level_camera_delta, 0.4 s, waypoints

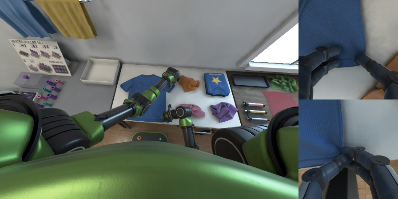R 133 794 178, 0 100 0, 99 0 -12, 0, tips 0 -2 144, 12 0 146, -12 0 146. L 216 800 508, 0 100 0, 74 0 67, 26, tips 0 22 146, 12 -20 147, -12 -21 147. Base. Head 3 66. Camera 1600, 0 91 41, 100 0 0

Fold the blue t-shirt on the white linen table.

R500500500500500500500t500520487i500482489m500482489 L501504500500500500491t500495500i500505500m500505500
